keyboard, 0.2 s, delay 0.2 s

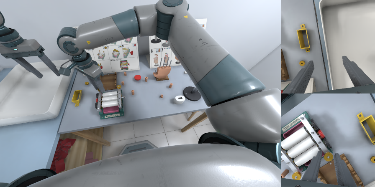R -230 418 326, 0 100 0, -85 0 53, 34. L -488 351 371, 0 100 1, -99 0 -17, 80. Camera 499, 0 82 57, 100 0 0

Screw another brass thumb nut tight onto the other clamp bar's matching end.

R> q24
